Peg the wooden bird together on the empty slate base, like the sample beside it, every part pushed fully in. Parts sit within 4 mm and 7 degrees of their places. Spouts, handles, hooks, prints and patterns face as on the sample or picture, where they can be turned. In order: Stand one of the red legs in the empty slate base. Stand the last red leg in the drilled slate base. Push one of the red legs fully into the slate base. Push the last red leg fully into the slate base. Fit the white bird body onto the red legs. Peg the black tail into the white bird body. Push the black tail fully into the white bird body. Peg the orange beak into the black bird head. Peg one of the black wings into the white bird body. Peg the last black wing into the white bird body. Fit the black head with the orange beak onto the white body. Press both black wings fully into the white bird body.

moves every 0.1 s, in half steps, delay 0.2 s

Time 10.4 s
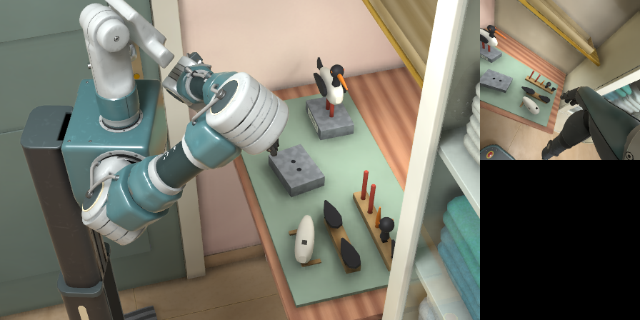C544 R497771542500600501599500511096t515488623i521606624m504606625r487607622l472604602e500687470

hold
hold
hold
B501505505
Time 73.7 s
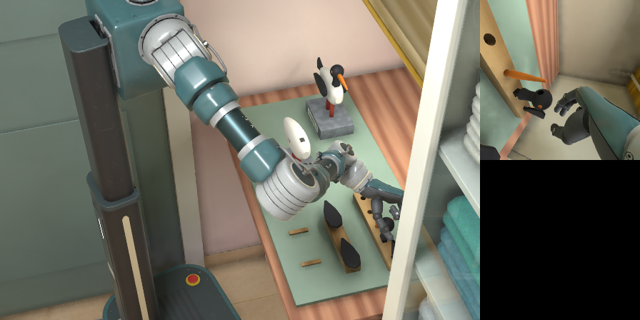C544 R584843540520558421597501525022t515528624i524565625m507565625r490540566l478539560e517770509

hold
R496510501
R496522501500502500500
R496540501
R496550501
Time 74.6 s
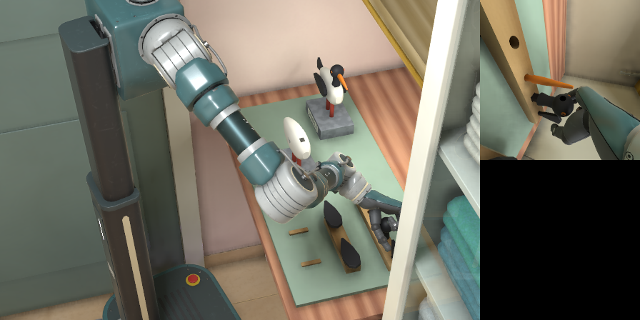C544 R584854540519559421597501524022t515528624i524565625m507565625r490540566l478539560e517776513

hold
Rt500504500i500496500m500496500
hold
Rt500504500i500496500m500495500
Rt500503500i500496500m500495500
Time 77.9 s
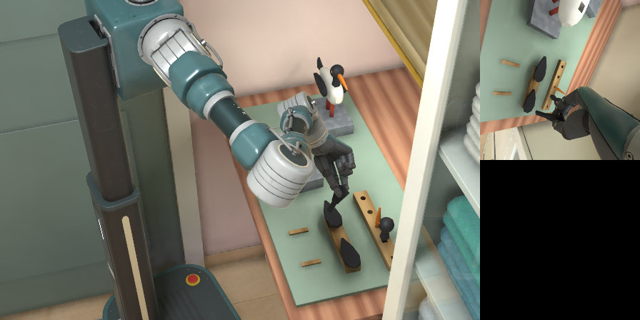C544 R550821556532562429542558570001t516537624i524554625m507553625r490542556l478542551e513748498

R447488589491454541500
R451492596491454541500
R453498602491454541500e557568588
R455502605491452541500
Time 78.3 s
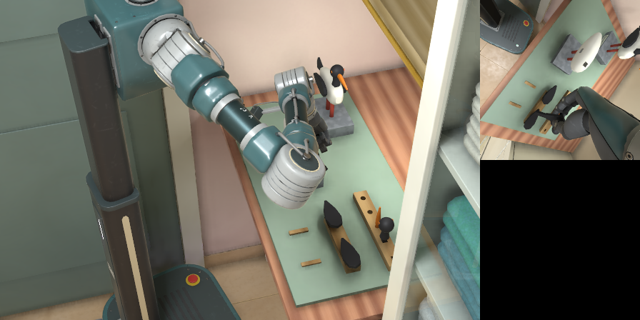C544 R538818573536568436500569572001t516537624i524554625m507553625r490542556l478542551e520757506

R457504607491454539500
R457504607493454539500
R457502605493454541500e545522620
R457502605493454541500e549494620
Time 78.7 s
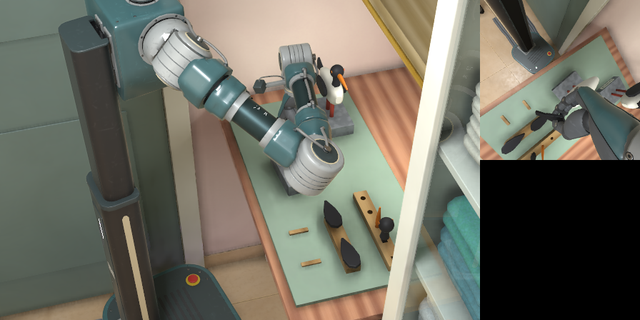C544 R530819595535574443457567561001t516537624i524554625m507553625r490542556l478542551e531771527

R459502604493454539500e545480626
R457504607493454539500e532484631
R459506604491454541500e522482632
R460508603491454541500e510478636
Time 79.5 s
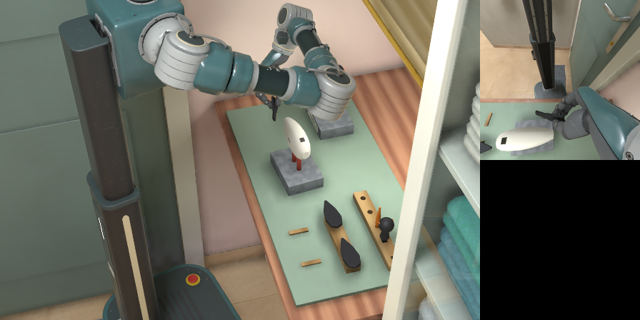C544 R515823637523585453405529506001t516537624i524554625m507553625r490542556l478542551e543769580

R516554552483460525500
R522550531485470516500
R519538512490480508500
R512522504495488504500
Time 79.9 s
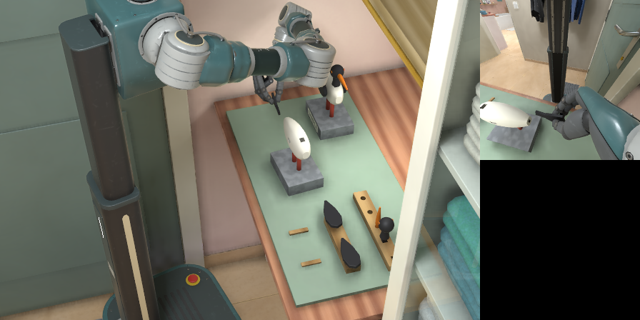C544 R516832650520583448403507475001t516537624i524554625m507553625r490542556l478542551e534768606

R504512501499494503500
R502506499498498501500
hold
hold
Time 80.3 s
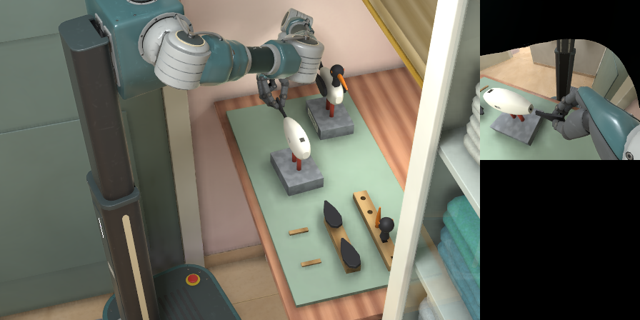C544 R519837651521582446406502467001t516537624i524554625m507553625r490542556l478542551e529770613

R497500499
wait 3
R498496494499500504500
R498494488499498509500
R498494484497498510500
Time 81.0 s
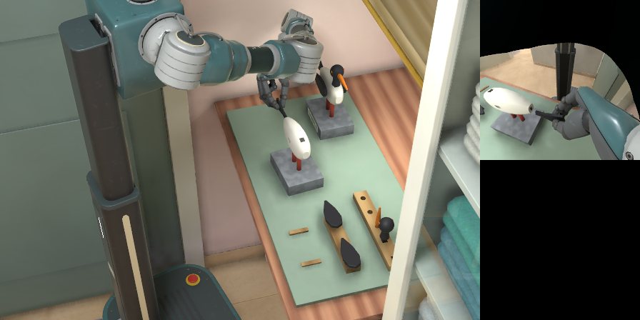C544 R519837651521582446406503467001t516537624i524554625m507553625r490542556l478542551e528771613

R499496485498500507500
R500498487499500504500
R502498489
R502496489505500502500e515488484
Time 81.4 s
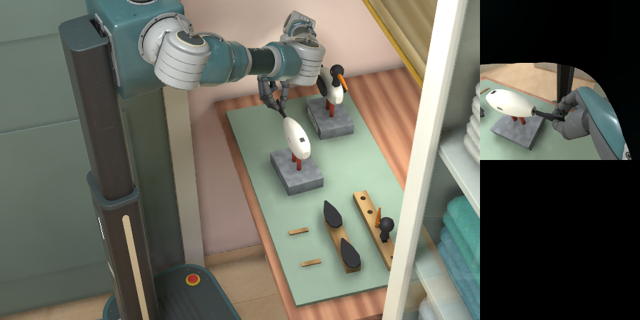C544 R519836648517582445406497467001t516537624i524554625m507553625r490542556l478542551e529771611

R502496489510500503500e521482482
R500502489496500499500e503482509
R497508492481500494500e482490534
R499502496492500496500e495490515
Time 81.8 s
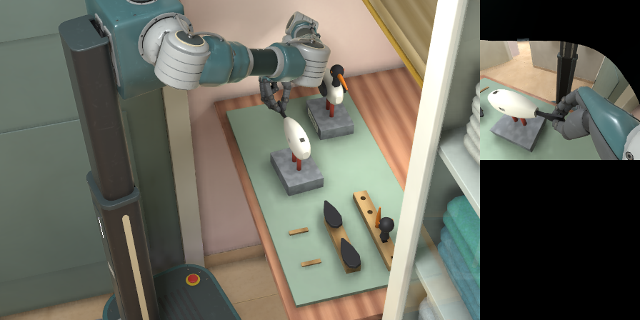C544 R519836646515584448406496466001t515537624i524554625m507553625r490542556l478542551e532769608

R500496494511500502500t503516494i498494498m498492496r500501499
R501494491512500504500
R500500494500500500500
R499502498
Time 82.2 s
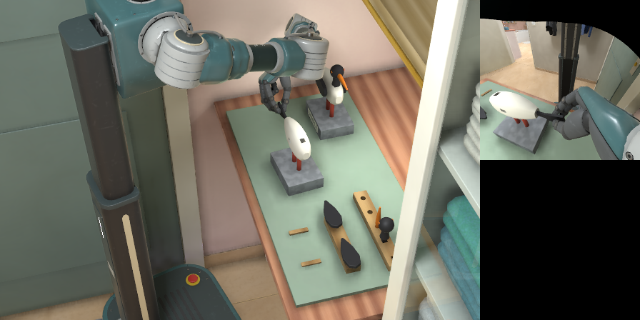C544 R519836645516582446406496466001t515537624i524554625m507553625r490542556l478542551e533767610

hold
R499500496497500499500
hold
hold
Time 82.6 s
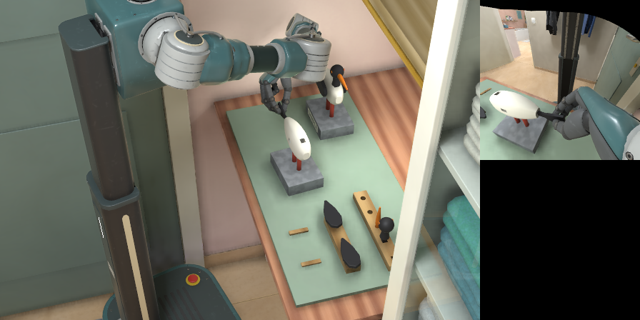C544 R520836645516583446406496466001t515538624i523554625m506553625r490543556l478542551e533767609

R497502499
Rt502512496i499495498m500494497
Rt501504499i500498499m500498499
Rt500499500i500501500m500501500
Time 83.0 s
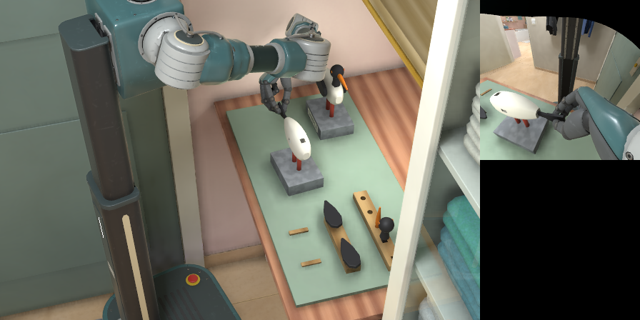C544 R520836645516582445406496466001t515538624i523554625m506553625r490543556l478542551e532767610

Rt500499500i500501500m500501500
Rt500499500i500502500m500502500
Rt500498500i500503500m500502500
Rt500494500i500507500m500507500r500499501l500499501
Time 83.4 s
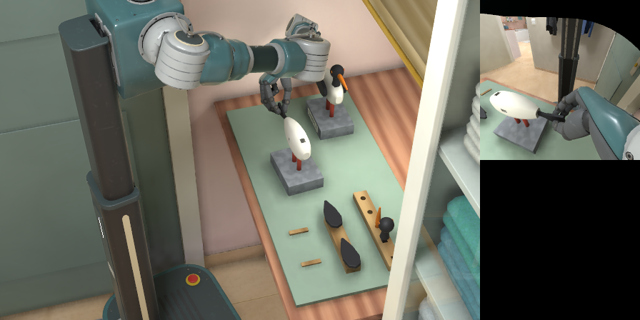C544 R520836645516582445406496466004t515536624i524555625m506555625r490543556l478542551e532767610

Rm500507500r500499502
Rt500497500r500500505l501498505
Ri500502500r500499504l501499504
Rm500501500r500499507l501499506
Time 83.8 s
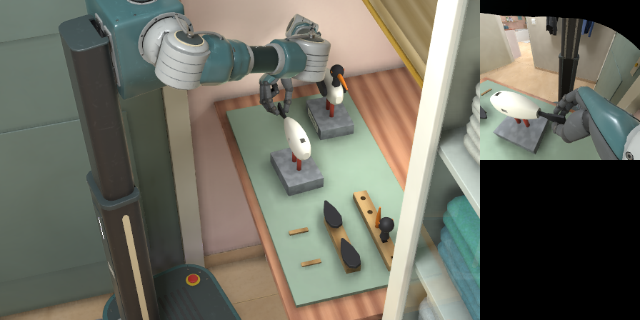C544 R520836645516582445406496466015t515531624i524561625m506561625r490542557l478541551e532767610

hold
Rr500499503l500499503
Rr500500502
Rr500500501
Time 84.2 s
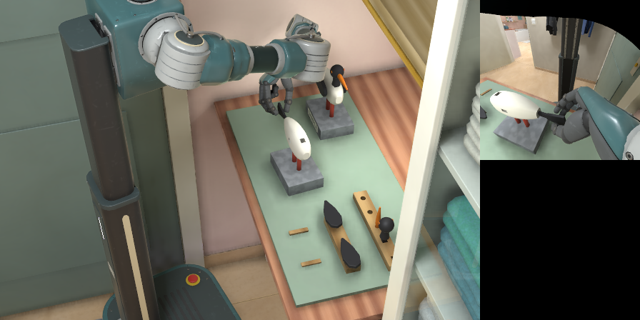C544 R520836645516582445406496466018t515530624i524563625m506563625r490541564l479539558e532767610

hold
R494486508t500494500i500506500m500506500
R490462525t500489500i500512500m500512500
R474448535508506493500t500484500i500516500m500516500e503488503
R454454531519518483500t500483500i500517500m500517500
R437470518529528473500t500482500i500517500m500517500
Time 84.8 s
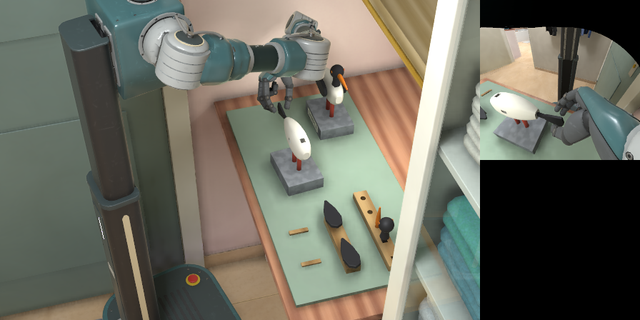C544 R519833647516582445406496466030t515525624i524569625m506569625r490540566l478539559e532766611

R432482507533532469500t500482500i500517500m500517500
R437494501538532469500t500482500i500513501m500517500
R447500495540532471500t500486499i500513499m500515500
R461504491543530472500t501492498i500508498
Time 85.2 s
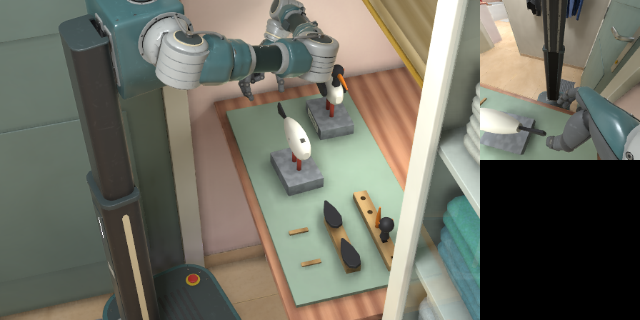C544 R509827652522587457403516483075t515502625i524592626m506592626r490540566l478539559e537764604

R474506486544528476500
R483510481545526478500
R488512479545526478500
R492514477547526477500
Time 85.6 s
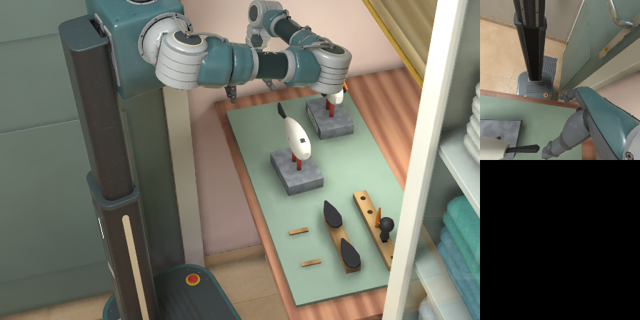C544 R501827651534591478408537511096t515488623i524603625m506606626r490540566l478539559e543762592

R496516478549524476500
R500518477549524476500
R502518476549524476500
R505518477549522476500
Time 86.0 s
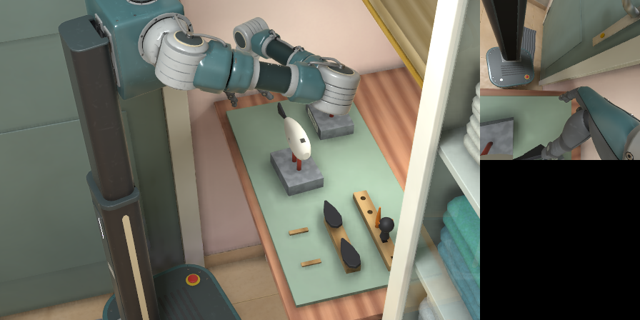C544 R501830648547589500419543540096t516488623i523602626m506606626r490540566l478539559e545765576

R507518478550522478500
R511518477550522478500
R513520476551522476500
R515522476550522474500
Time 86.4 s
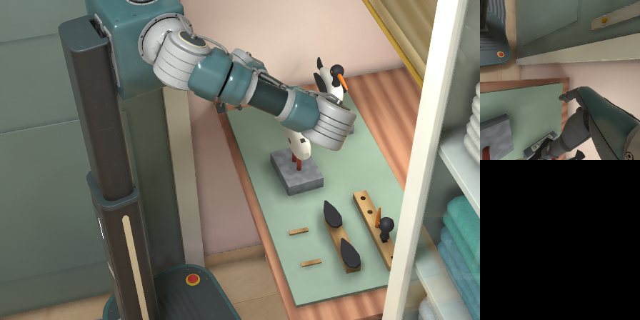C544 R502833643561577520433536565096t516488623i523602626m506606626r490540566l478539559e540775557

R515524476551522476500e430544412
R517522477551522476500e433536426
R517524477551522476500e434534441
R517524477548522474500e438534458
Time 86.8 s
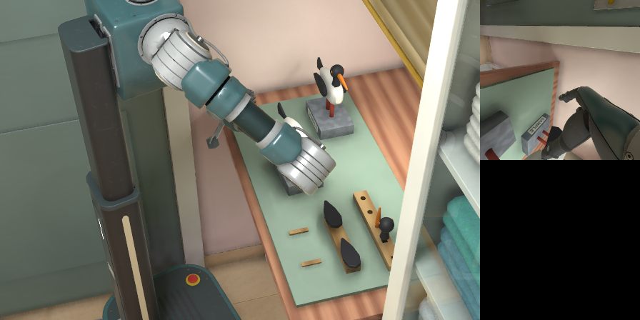C544 R506837638576557532450519585096t516488623i523602626m506606626r490540566l478539559e527786538

R517524477548522474500e447534476
R515518482545520478500
R510514486538514482500
R506508492529510485500
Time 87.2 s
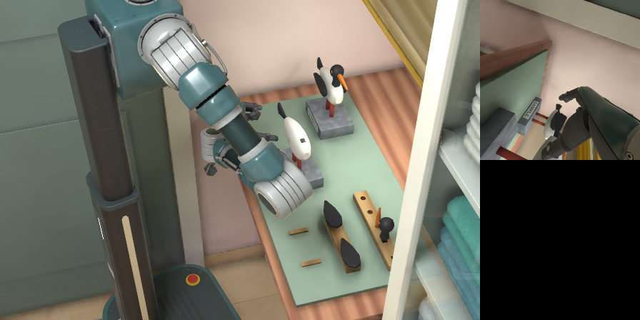C544 R510841633588532535465496594096t516488623i523602626m506606626r490540566l478539559e515793529

R504506494517506490500
R501504497509504495500
R500502500504502499500
hold
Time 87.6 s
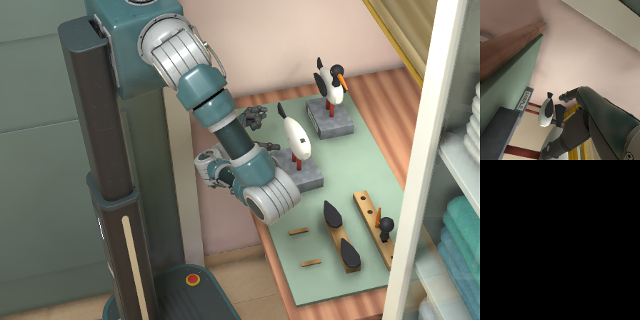C544 R512842631593515533471479593096t516488623i523602626m506606626r490540566l478539559e510798530

hold
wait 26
Rt500499500i500506498
Rt500492497i499513494m500506497r500499506l501500502
Rt498485491i498519489m499512492r498514535l500502521
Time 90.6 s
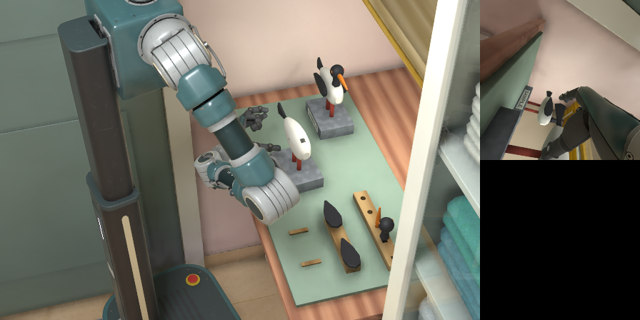C544 R512843631594514532471477593096t516488623i523602625m506606626r490540566l478539559e510798531

Rt500481487i498521485m498520486r495552548l496529544
Rt503485487m498514489r496586528l491570533
Rt502491492i499509492m499511491r500573501l489579501
Rt499496496i500503496l495553480
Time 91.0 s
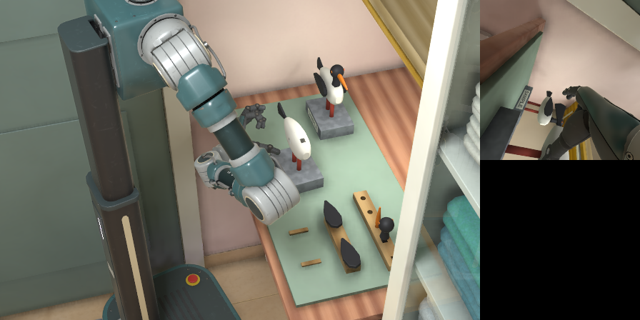C544 R512843631594514532471477593096t515472614i522621615m505619617r488556604l478543586e510798531

Rr502512493l500521484
Rt499501500i500498502m500499501r500502500l502503497
R503502503499500498500t500504503i500500501m500499500r500497504
R512504504t500508505i500496502m500497501
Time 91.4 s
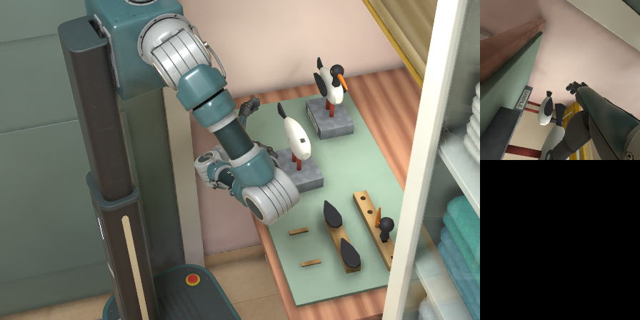C544 R512843631594514532471477593096t515463607i521629607m504630609r488629605l469623586e510798531

R522506509497500499500t500502502i500497503m500497503
R527508511495498498500t500502502i500496503m500499501r500499500
R532508512t500497498i500501500m500501500
R532506512t500501501i500498501m500499501
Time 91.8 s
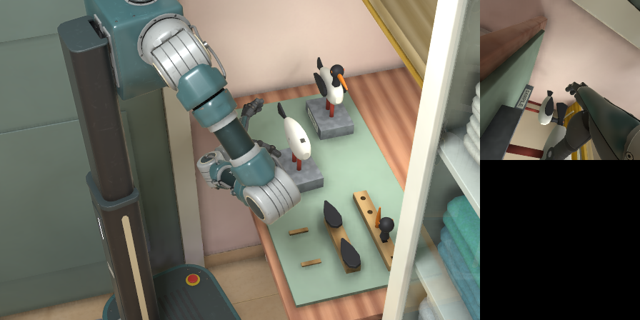C544 R515843631594514532471478593096t515469610i521626610m504627610r488626609l471619591e511798531

R532504512t500509506i500493504m500496503
R533504514t500500501i500499500m500501500
R527504511i500502499m500500501
R518502508t500496498i500502499m500499501l500499501
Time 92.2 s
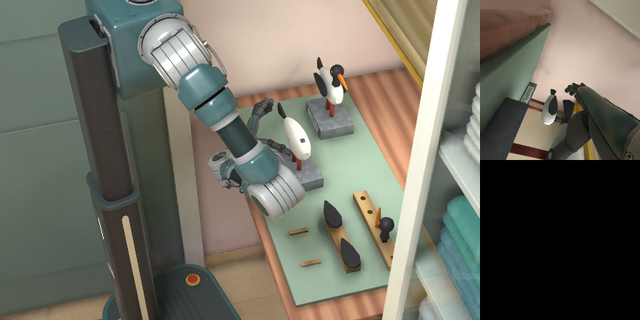C544 R522845634594513533470480593096t515471612i521623612m504626612r488626608l471619591e513797532

R507500502t500503502i500497503m500494504r500496504
R499500496503500501500i500499501m500498500r500494505l500499501e506496500
R494500496t500505503i500499500m500500499
R496498499t500506503i500498500m500499500r500496503l500499501
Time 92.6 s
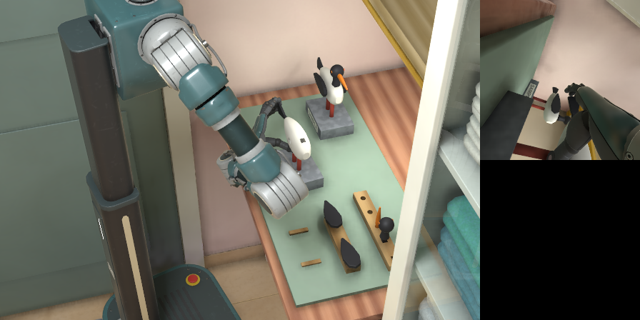C544 R526845635594514533470480593096t516469612i521623613m504624614r488625609l471617592e514796533

R496496501504502501500t500506503i500498501r500499501
R499494503509502501500t500506503i500498501r500498501
R496494501t500507503i500497502m500498501r500497501l500499501
R495496498503500501500t500508504i500497502m500498501
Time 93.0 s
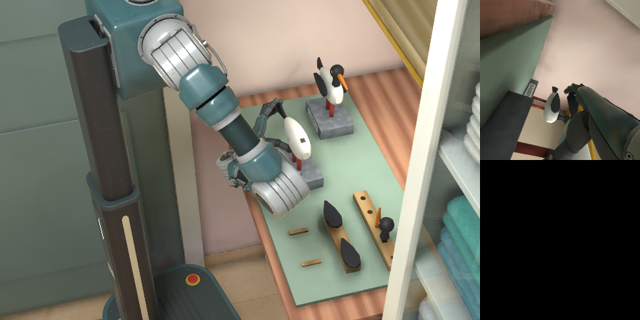C544 R526845634594514532471478593096t516474614i521620614m504622614r488622613l472616594e515796533

R494498496t500509505i500497502m500498502l500499501
R494500496503500501500t499510505i500497502m500497502l500499501
R495498493504502501500t499510505i500497502m500496502l500499501
R495496493507502502500t500511504i500497502m500495502l500499501
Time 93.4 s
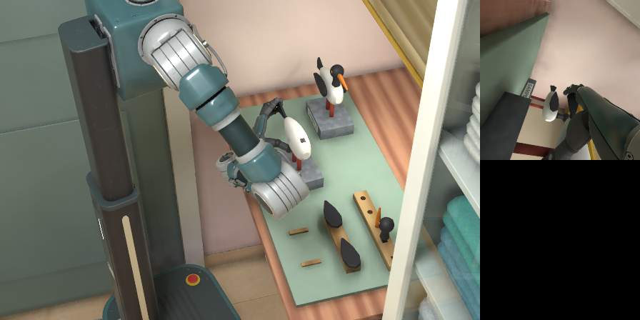C544 R526845634594514533471475593096t516475616i521617616m504621615r488623612l472615595e515796533

R495498493t501511504i500497501r500495502l500499501
R495502493500500500500t500511504i500497502m500494503l500498501
Rt501511504i500496502m499493503r500494503
R495500498t501511504i500496502l500499501
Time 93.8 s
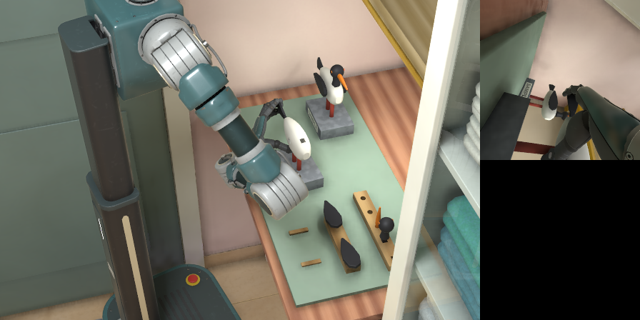C544 R525844633594513533472472592096t515480618i521614618m504620616r488622612l472613596e514796532

Rt501511503i500496501m499494502r500495502l500499501
Rt501512503i500496501m500494502r500495502
Rt501513503i500496501m500493502r500495502l500498501
Rt501514504i500496502m500493502r500495502l500499501
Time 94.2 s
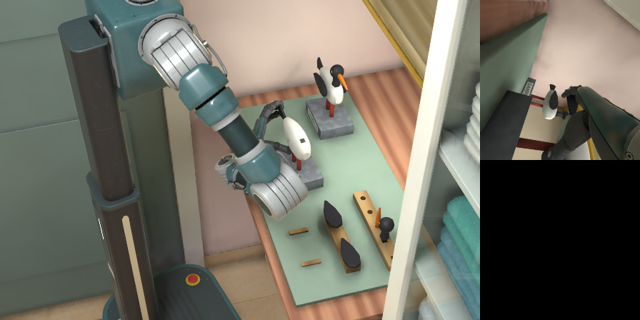C544 R525845632594513533472473592096t515484620i521609620m504617618r488619613l472611597e514796532

Rt501515504i500496502r500495502l500499501
Rt501517504i500496502m499494502r500495502
Rt501519504i499496502m499493503l500498501
Rt502526505i499489504m499487505r500496502l500495503
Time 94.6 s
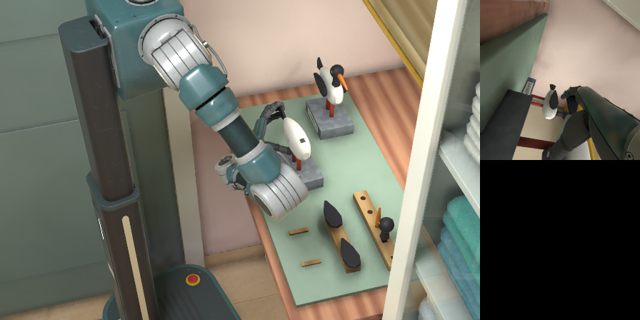C544 R525845632594513533472473592096t515486621i521605622m504613619r488617614l472610599e514796532

Rt502527505i499489504m500487505r500496502l500494504
Rt503529505m500487504r500495503
Rt502524504i500498501m500490503r500495502
R499496509503498501500t501509502i500503499m499496501r500498500l500501499
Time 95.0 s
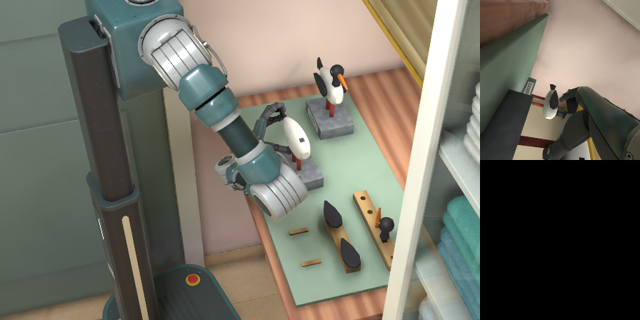C544 R525845631594514532472474592096t514489622i521595626m504611622r487615615l472605602e514796531

R498496513503496501500t500500499m499499500r500500499l500503498
R498498511502498499500i500503499m500500499l500502499
R498500505499500498500t501500500i500503499m500500501r500504499
R496498501499498498500t502506502i500501500m500498501l500495503
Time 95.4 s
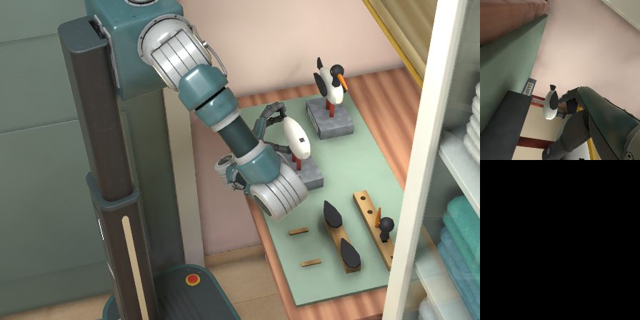C544 R525845632593514533471474592096t514486622i520594626m504611623r487615615l472604602e514796532

R493498498502494499500t502512503i500497500m500496501r500501500l500494503
R496496499503496501500i500495501r500499501
R497496503504500501500t501502502i500510499m499494503r500488507l500504498
R498496505m499491504
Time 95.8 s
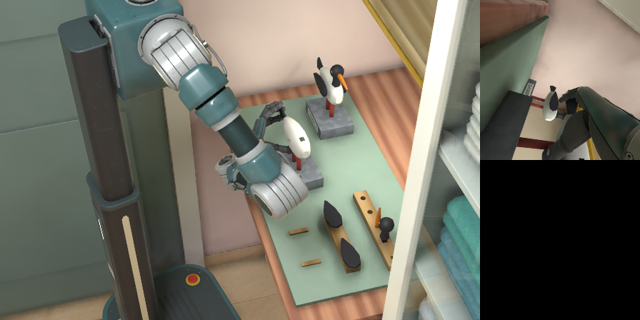C544 R525845632593514534470475592096t514487622i521595626m505612623r487618615l472601604e514795531

Rt502502501i500511497m498491504r500489505
Rt502506502i500507497m499492502r501491504
Rt502508503r501491503
Rt502510504i500507498r501491503
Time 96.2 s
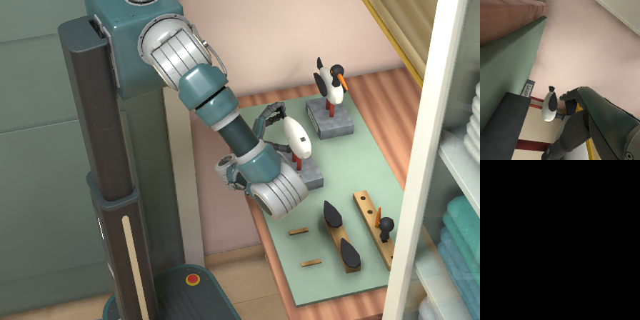C544 R524845632593513535470473591096t514482621i521603625m505608625r487612620l472605602e514796531

Rt502512504i500503499m499494501r501491503
Rt502514504i499500500r501490503
R501500502500502500500t502509504i500503498m499500498r502496500l500504497
R505502507497502499500t502501500i500509494m499504494r502501498l500510493
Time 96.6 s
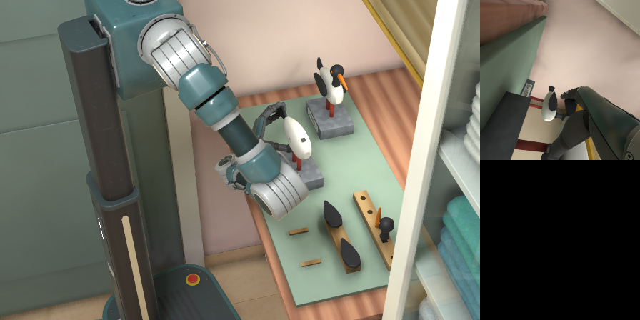C544 R524845632593513535470473592096t514481620i521608623m504606626r487610621l472605602e514796531

R505502509497502499500t502500499m499506493r502502497
R503500508t500500499m499509494r502502497
R498498505t501500498m500507497r501503497
R490498501t499498497m501504500r499504498
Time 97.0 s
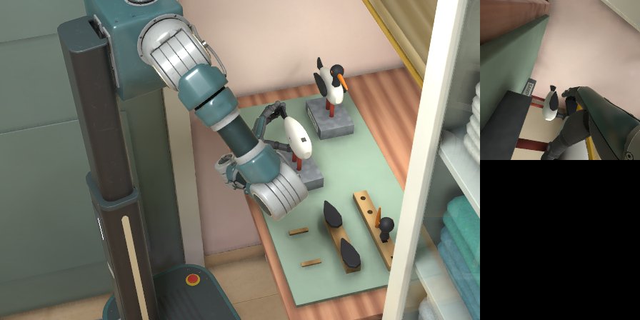C544 R525845632594514533471475593096t515480619i521614620m504610620r488612618l472612597e514796532

R475496494t501496496r499504499
R452492483t500497498
R439490479t501499500e485502488
R443490482t500500501
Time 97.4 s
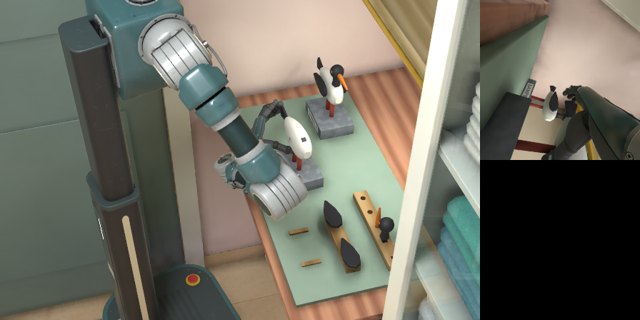C544 R524845633593514533471475592096t515478616i521616618m504617618r488616615l472613596e514796532

R457494488
R474498492
R486498497
hold
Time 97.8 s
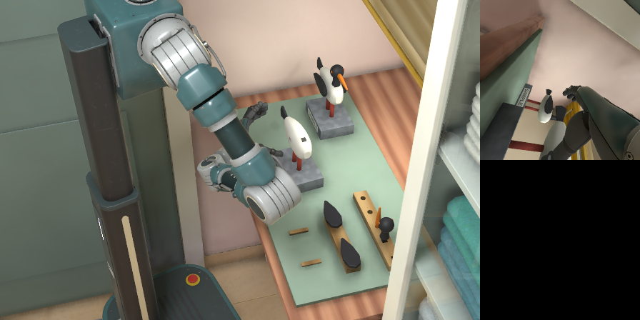C544 R513843629593514533471475592096t515477617i521616618m504617619r488617615l472613596e510797530

R496500499
R496500501
hold
hold
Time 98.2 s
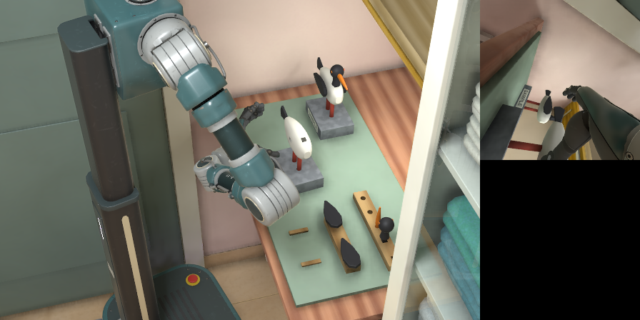C544 R512843628593513533471475592096t515477617i521616618m504617619r488617615l472613596e510798529

hold
Ri500500501
Rt500502502i501497502m500498501r499493502l500500499
Rt502505504i502493505m501495504r499462502l501482509
Rt501509505i502491505m502492505r501431479l504448507
Rt499509504i502492504m502491505r503437453l507431479
Rr502469455l505451456
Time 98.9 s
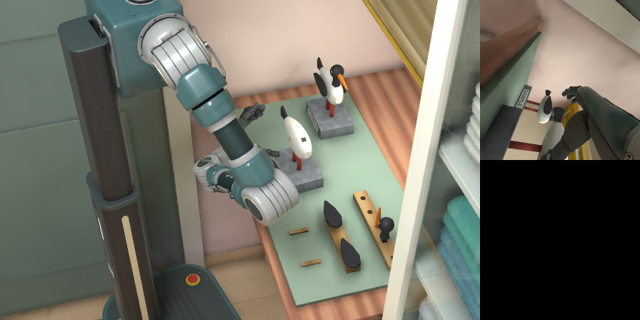C544 R512843628593513533471475592096t516479619i522614620m504615620r487602619l472608600e510798529

Rr501494476l503481463
Rr501499491l501498481
Rl500500494
Rr500500498l500501497
